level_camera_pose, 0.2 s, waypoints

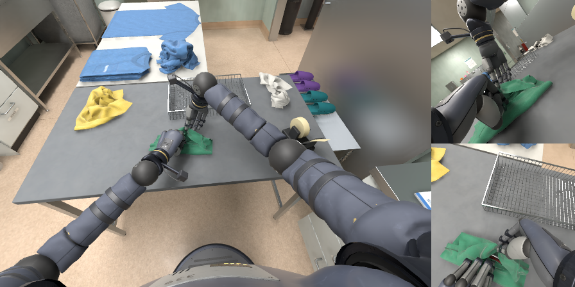R -111 543 472, -37 83 -41, 6 47 88, 0, tips 15 40 125, 22 52 126, 4 49 126, -13 47 122, -28 49 109. L -122 571 415, 19 82 54, -27 57 -78, 0, tips 21 -44 80, 18 -48 125, 6 -44 74, -10 -40 66, -22 -39 60. Base. Head -6 54. Camera 1438, 0 81 58, 100 0 0
R472636368463583459506547588000t500500500i500500500m500500500r500500500l500500500 L470643354519582554473557422000t500500500i500500500m500500500r500500500l500500500 B500500500 E500500

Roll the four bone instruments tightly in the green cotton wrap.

Rt502522491i498487495m501493496 Lt500500501i500499500l500501500 E499500
